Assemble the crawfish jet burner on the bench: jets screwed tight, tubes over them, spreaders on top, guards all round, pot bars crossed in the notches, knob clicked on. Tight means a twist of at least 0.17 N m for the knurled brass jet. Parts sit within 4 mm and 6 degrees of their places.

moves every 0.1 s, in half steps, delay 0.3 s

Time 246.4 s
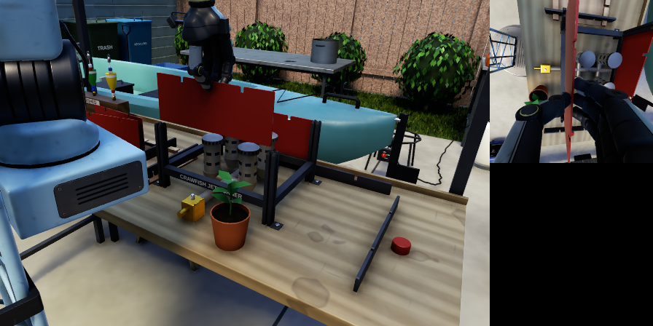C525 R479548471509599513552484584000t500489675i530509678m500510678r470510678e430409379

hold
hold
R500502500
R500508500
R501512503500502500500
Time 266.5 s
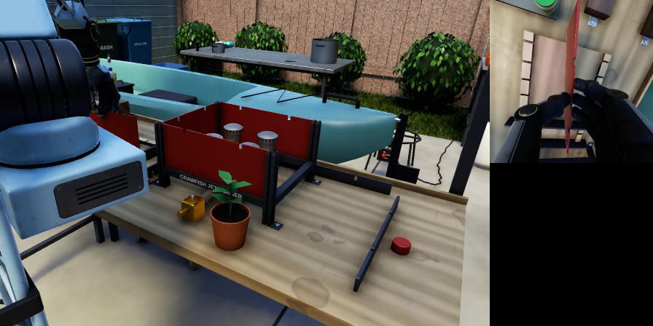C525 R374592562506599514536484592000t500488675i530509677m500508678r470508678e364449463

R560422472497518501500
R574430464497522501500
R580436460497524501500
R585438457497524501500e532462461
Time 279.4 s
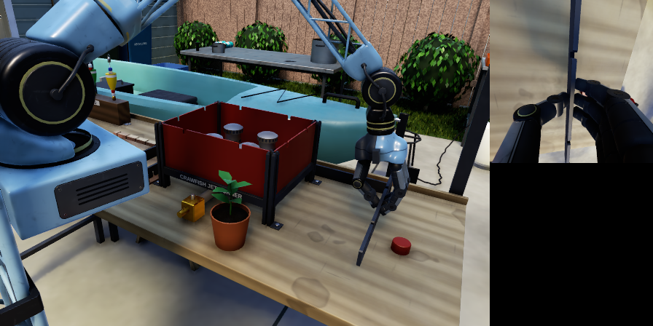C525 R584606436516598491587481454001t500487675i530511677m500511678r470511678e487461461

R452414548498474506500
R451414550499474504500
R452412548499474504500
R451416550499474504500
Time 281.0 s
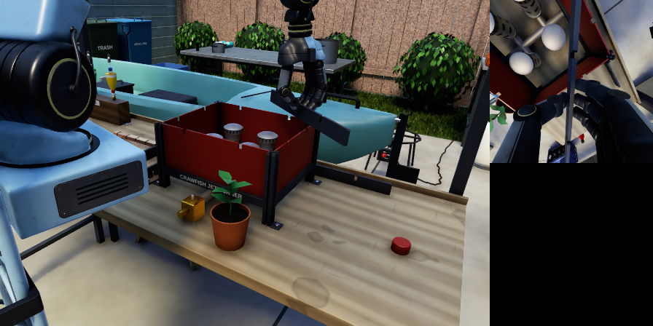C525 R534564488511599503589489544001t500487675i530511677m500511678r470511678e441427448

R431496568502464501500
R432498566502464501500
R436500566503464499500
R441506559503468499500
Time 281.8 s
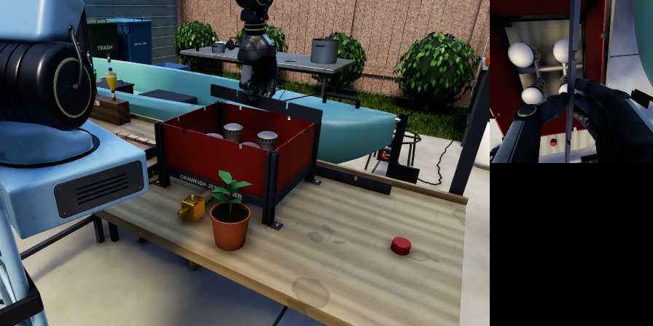C525 R508567515508599509559488580001t500487675i530511677m500511678r470511678e433426449

R494512504500498500500t500526487m500484493r500483492
R498504499
hold
R501496498
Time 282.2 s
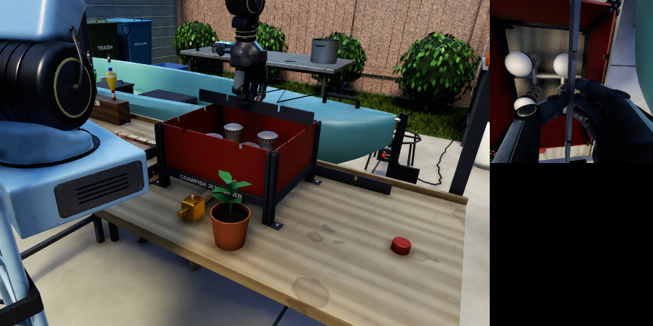C525 R504571519507599510552488584001t500487675i530511677m500511678r470511678e433427452

hold
R500496500501500498500
R500498500
R501498498501498496500
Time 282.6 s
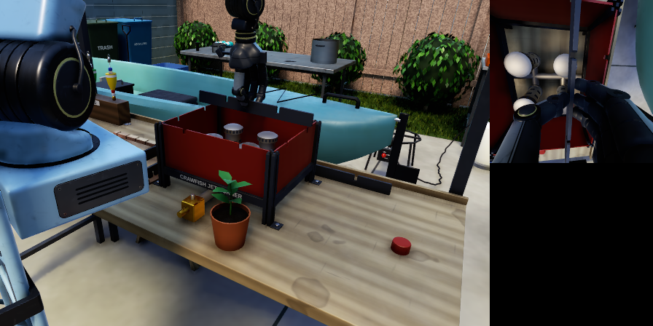C525 R504572519507599510552488584001t500486675i530511677m500511678r470511678e434428452

R501502498502498494500
R500502500502500494500
R498504499
R500504500t500526486i500487495
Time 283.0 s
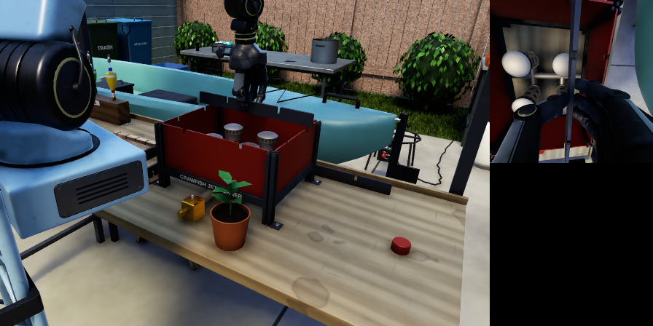C525 R504573519510599511551485585001t500486675i530511677m500511678r470511678e433427452

R501508498
R500510500
R498512499
R499512497
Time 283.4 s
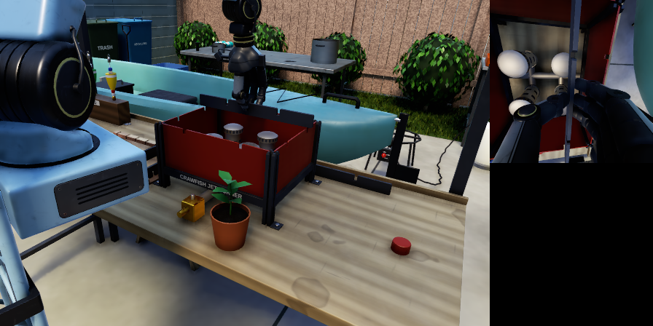C525 R504575519510599512552485584001t500486675i530511677m500511678r470511678e433428452

R501508498
R501502498
hold
hold
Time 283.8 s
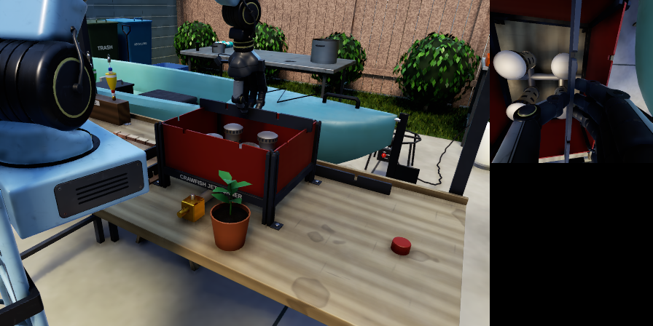C525 R504578519510599512552485584001t500486675i530511677m500511678r470511678e434429454

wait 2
R500502500500500500500t500514494i500493497m500492496r500492496
Rt500499500i500499500m500499500r500499500
Ri500501500m500501500r500501500
hold
Rt500500499i500501500m500501500r500501500
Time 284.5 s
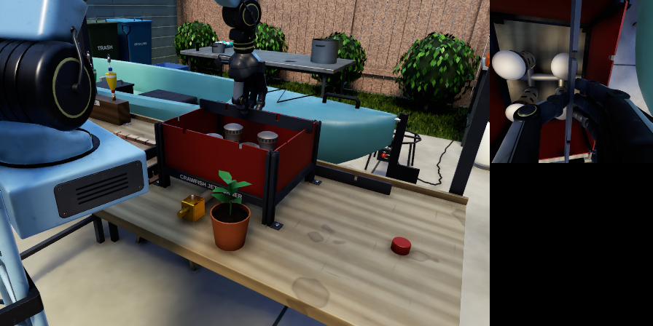C525 R504578519510599512552485584003t500485675i530512677m500511678r470511678e435429454

Rt500499500i500501500m500501500r500501500
Rt500496500i500505500m500504500r500504500
Rt500498500i500502500m500502500r500501500
R500492500t500495500i500504500m500505500r500505500
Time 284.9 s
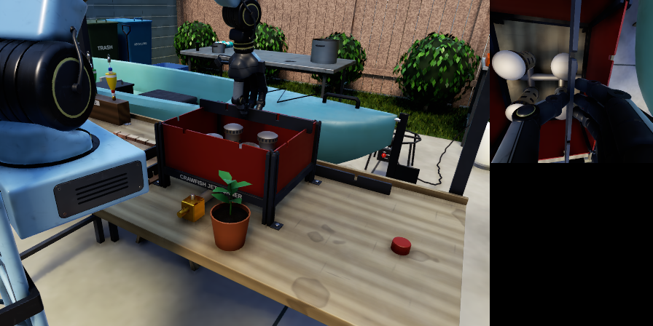C525 R504578519510599512552485584006t500484675i530513678m500513678r470513678e435429454

R501480498t500497500i500503500
R504464500500506500500r500504500e485490488
R511456500501514503500t500501500i500500501m500499500r500501500e483490489
R524454498500528504500i500499500m500499500r500499500
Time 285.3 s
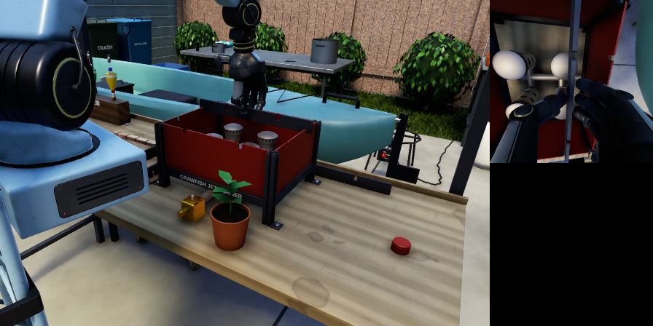C525 R504577519510599512552485584014t500480675i530517678m500518678r470517678e434429453

R539456498499544508500i500499500
R555468497500564511500
R566482495500580511500
R577496495500590511500
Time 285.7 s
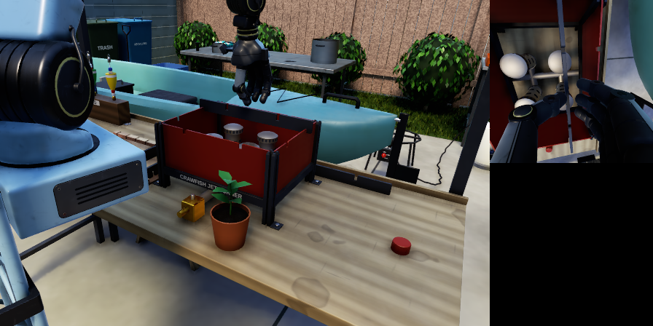C525 R510566519509599510573487568014t500480675i530517678m500517678r470518678e432428452

R583504495499596513500e522552566
R586510494498600510500
R584510493496600509500
R583510491497598507500
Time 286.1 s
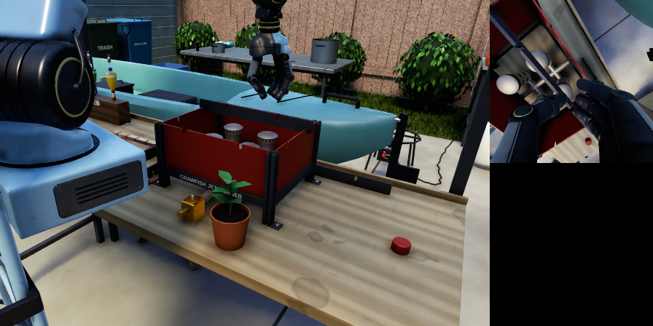C525 R525565517505600505599494515013t500480675i530517678m500517678r470517678e435436463

R583512491496596505500
R580512492494594504500e539572555
R577510495495592502500e541574550
R575510494493590502500e546574543
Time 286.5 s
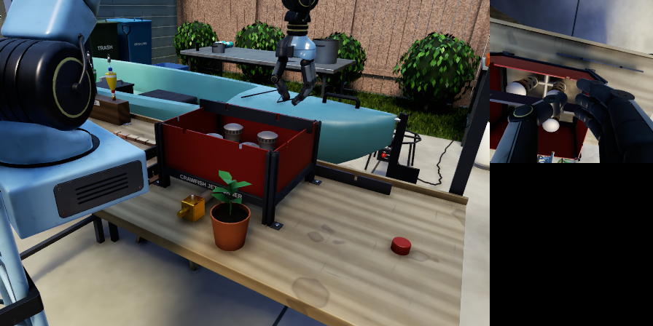C525 R542567515501600500583499445013t500481675i530517678m500517678r470517678e443449476

R576510492494588500500e551572534
R574512492494586500500e556572528
R571514493492586499500
R569520492493582497500
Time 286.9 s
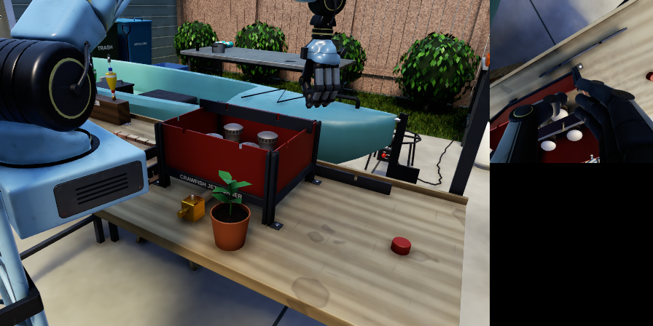C525 R559569514498600495530496405013t500481675i530517678m500517678r470517678e453466486

R562536494493574497500
R553552495493562497500
R539570498494546498500
R525584497497530497500e527562513
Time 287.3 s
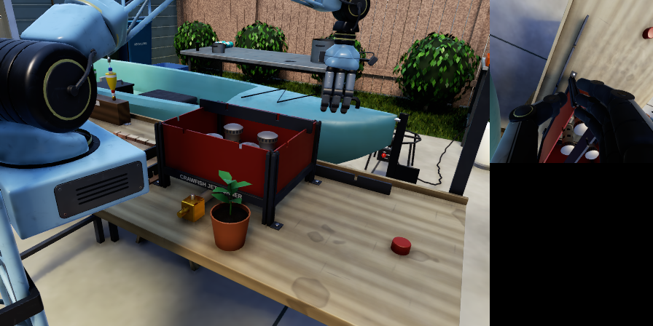C525 R573574512495599491471490405013t500481675i530518678m500517678r470517678e467481489

R511596498499514497500e513558516
R503602499501504498500e510552514
R500602500e508548512
R498594499e506548511
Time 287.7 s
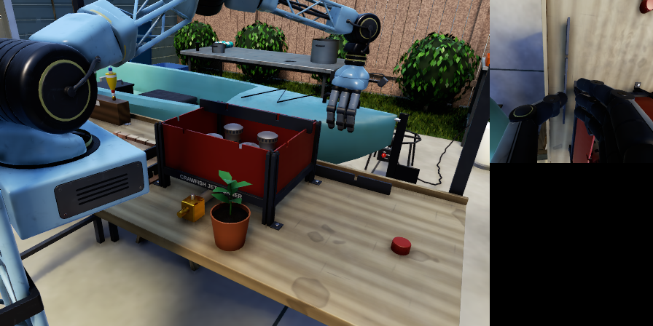C525 R579595512494599489448487416013t500481675i530517678m500517678r470517678e474496492

R500578500
R498562499
R501540498
R501524498
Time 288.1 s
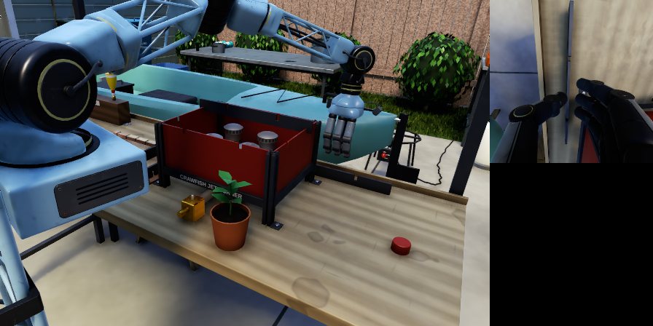C525 R579614512494599489448488416013t500481675i530517678m500517678r470517678e476506494

R500510500
hold
hold
R500504500
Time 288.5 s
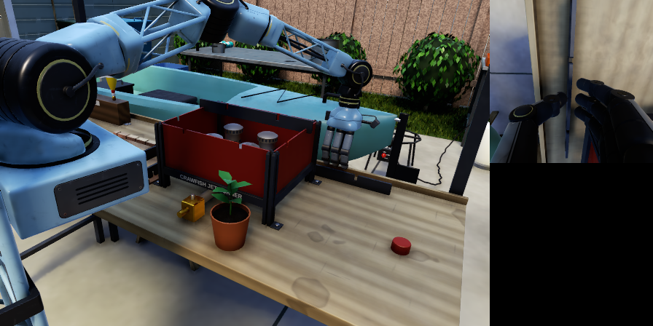C525 R579619512494599489448488416013t500481675i530517678m500517678r470517678e477509494

R500510500
R500522500
R501530498i500499500m500499500r500498500
R501532498t500504501i500495500m500495500r500495500
R500528500r500495500
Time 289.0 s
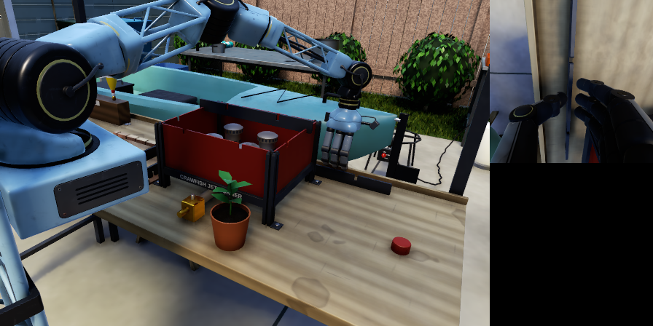C525 R579620512494599489448488416013t500481675i530517678m500517678r470517678e478510494

R499518502t500504500i500495500m500495500r500494500
R500510500t500505500i500495500m500495500r500494500
Rt500501500i500495500m500499500r500500499
Rt500506497i500498499m500498499r500497498
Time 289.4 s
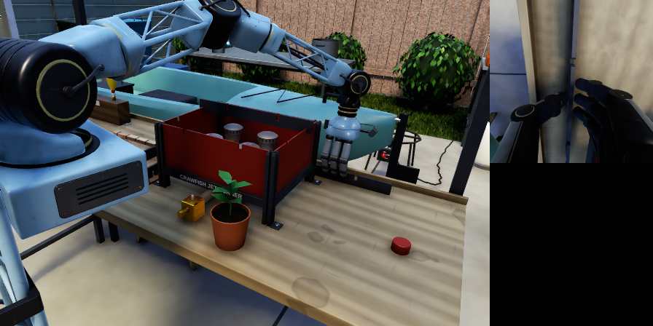C525 R579627512494599489448488416006t500484676i530513678m500513678r470513678e479514494

Rt500517491i500493496m500493496r500491496
Rt500527486i500488494m500487494r500485494
Rt500528485i500486494m500486494r500484494
Ri500486494
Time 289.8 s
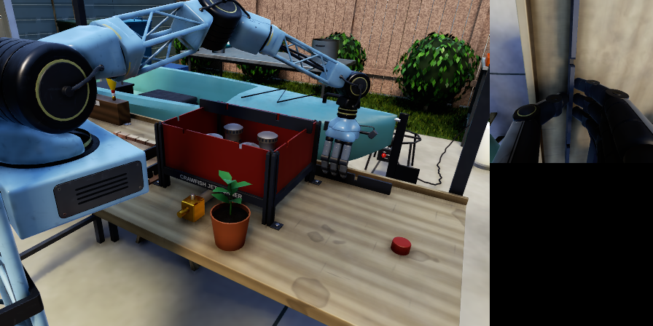C525 R579627512494599490448488415003t500485676i530511678m500512678r470512678e479514494

hold
Rr500485493
hold
R500498500
R498490499e494500504
R498474499
R499454502
R500430500
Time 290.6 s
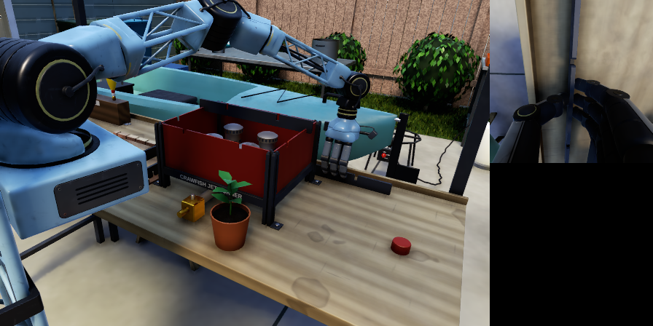C525 R579627512494599489448488415001t500486675i530511677m500511677r470510678e478514494

R500410500
R501396498e488448493
R500388500
R500388500
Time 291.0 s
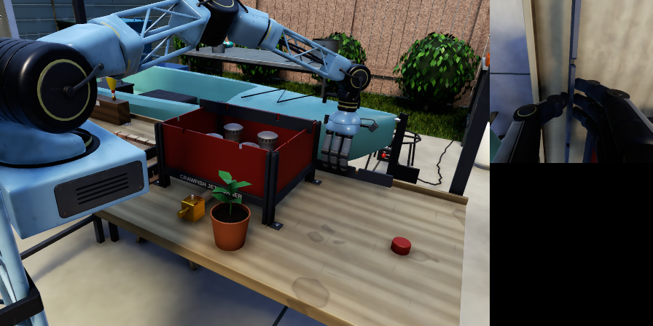C525 R579617512495599489448488416001t500486675i530511677m500511677r470510678e476506494

R498386499
R494388498e488448487
R487392495
R473404492
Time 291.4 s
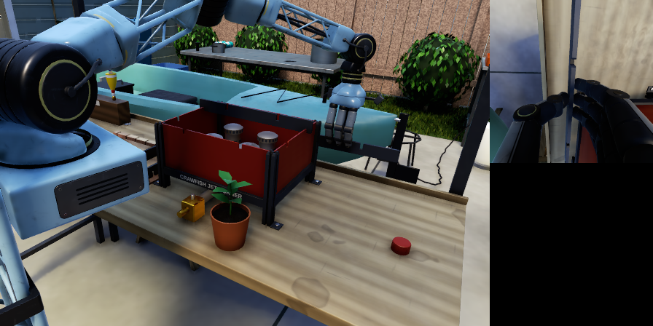C525 R579594512495599489448488416001t500486675i530511677m500511677r470510678e473494492

R456416485
R435432480
R420446474e422442502
R406460471
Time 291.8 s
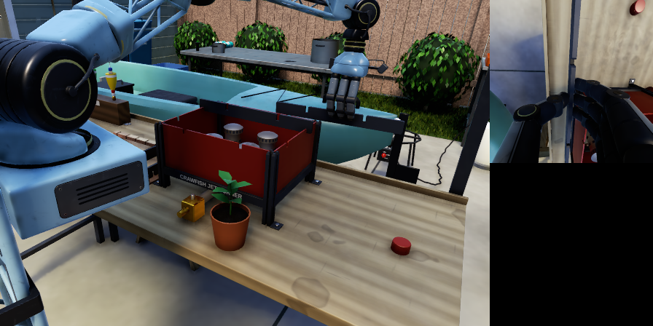C525 R573571510495599490448488416001t500486675i530511677m500511677r470510678e466481490

R401470469
R397476467
R396480465e408450489
R395488466
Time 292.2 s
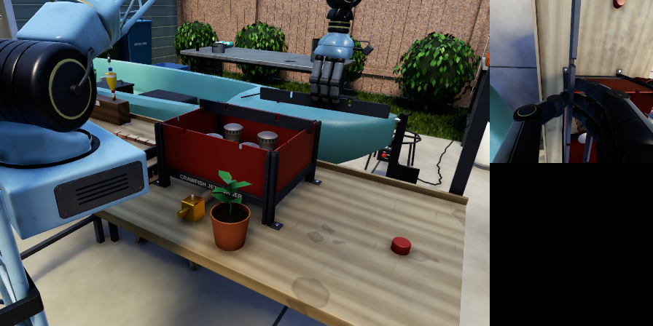C525 R557563505495599490448489416001t500486675i530511677m500511677r470510678e446468489

R395496466
R396502465
R396508465499498504500e417468477
R397512467
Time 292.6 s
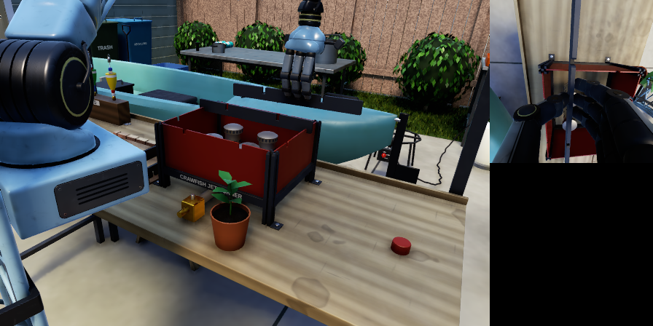C525 R535559498495599490448489416001t500486675i530511677m500511677r470510678e426457486

R398516470
R407520469
R419526471
R439528479
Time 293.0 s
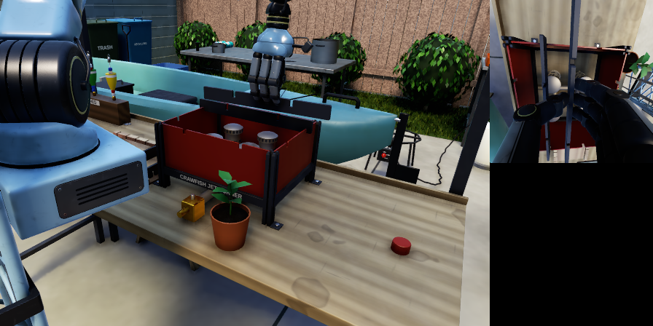C525 R513562491495599490448489415001t500486675i530511677m500511677r470510678e407450480

R458526486
R477520493
R491514496
hold
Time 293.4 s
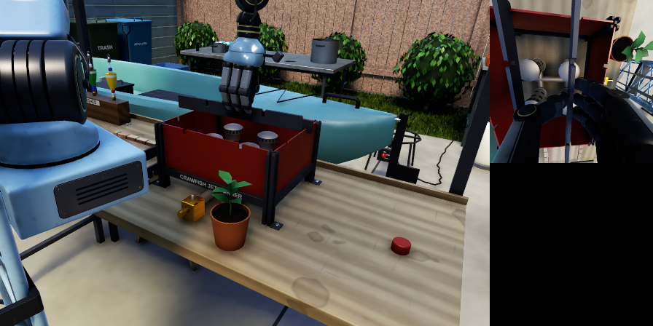C525 R497568486495599490448489415001t500486675i530511677m500511677r470510678e398448476

hold
R500496500
hold
hold
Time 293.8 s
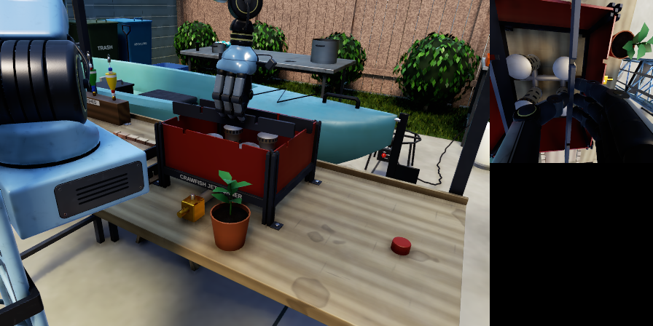C525 R495571485495599489448488415001t500486675i530511677m500511677r470510678e397448477

R499500497501500503500
R499504497
R499510497501500503500e507508509
R499514497501500503500e506510511
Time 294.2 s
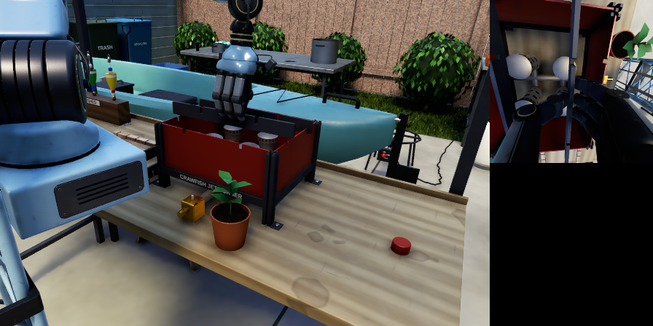C525 R495572485494599489448488415001t500486675i530511677m500511677r470510678e398448477

R498518499e509508510
R501514498e509506505
R501510498e507504505
R500506500e506502502
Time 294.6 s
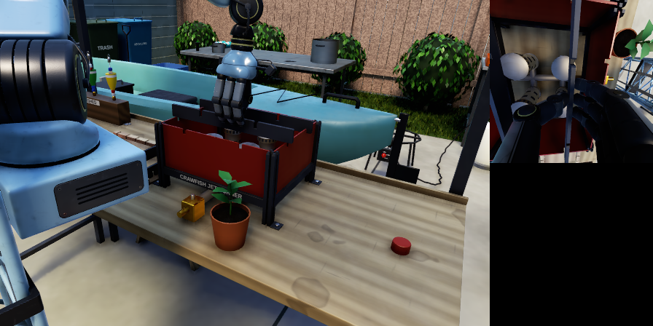C525 R494576485493599490449488415001t500486675i530511677m500511677r470510678e399450479

Re504498500
hold
hold
hold
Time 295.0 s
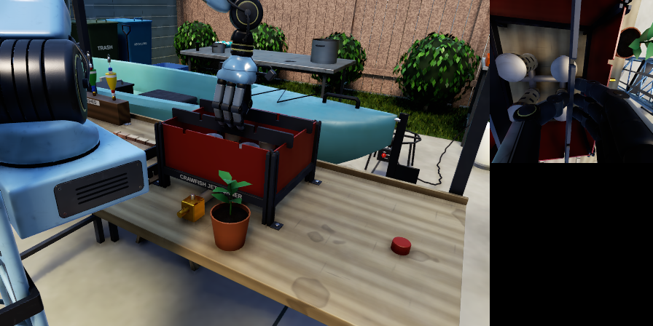C525 R495578485493599490449488415001t500486675i530511677m500511677r470510678e399451480

R500502500t500521490i500489496m500489496r500488495
Rt500507497i500496498m500496498r500496498
Rt500499500i500501500m500501500r500501500
hold
Rt500499500m500501500
Ri500501500r500501500
Rt500497500i500503500m500503500r500503500
Rt500499500i500502500m500501500r500501500
R501492498t500495500i500505500m500504500r500505500
R498480499t500497500m500504500r500505500
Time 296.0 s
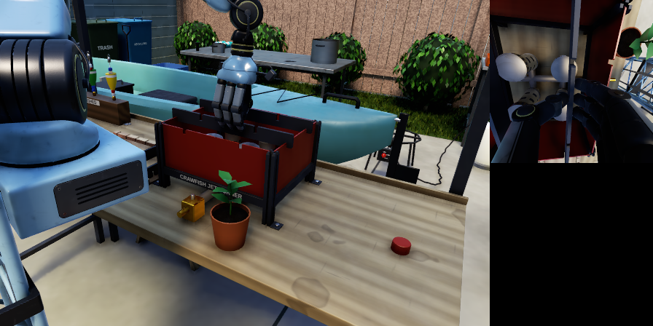C525 R495578485493599490449488415006t500484675i530513678m500513678r470513678e400451480

R493466502500496500500t500497500m500504500
R486460508500492500500
R475456516500486500500i500501500
R458458527500478500500
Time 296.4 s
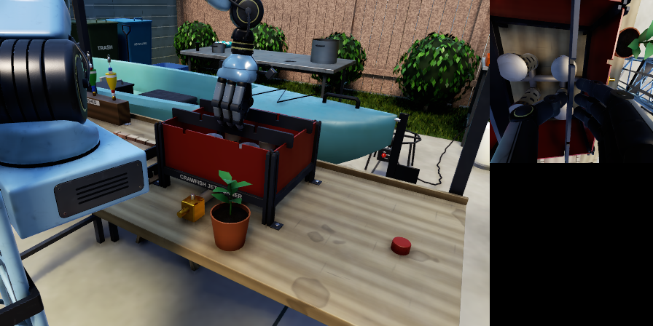C525 R494575485493599490449488415014t500480675i530518678m500517678r470518678e398449478

R441468537503468499500
R427480545503460499500
R418490552503456499500e446480456
R412496556502452501500e449484459
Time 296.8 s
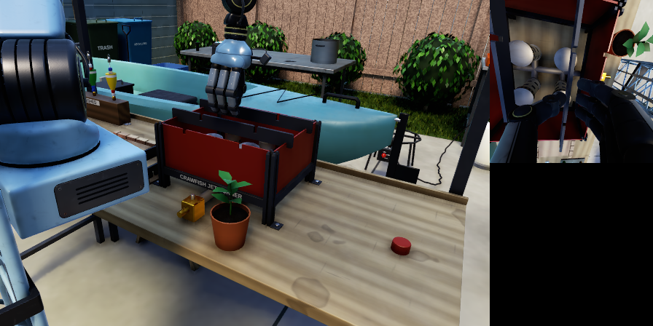C525 R486565491495599490464489407016t500479675i530519678m500519678r470519678e390443469

R411500558502450501500e455486460
R412500556502450501500e459488461
R410500556502452501500e462490464
R412500556503452499500e465492468
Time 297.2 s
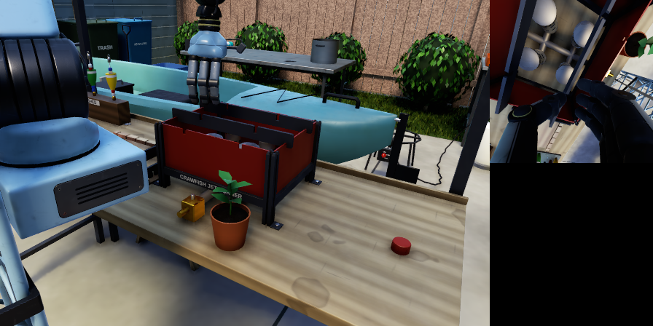C525 R469564501499600490493490401016t500479675i530519678m500519678r470519678e379439460

R413506555503452499500e469496475
R415512553502454501500
R421526551500456500500
R426540549500458500500
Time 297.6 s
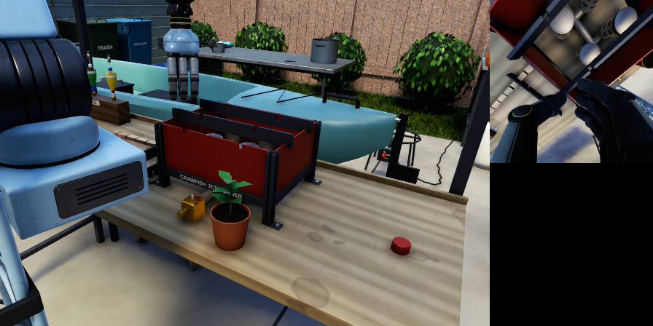C525 R450564514503600491530491405016t500479676i530519678m500519678r470519678e370438454

R433556541500464500500
R442568536500468500500
R452580531501472498500e476542536
R457588529500476500500e478548541
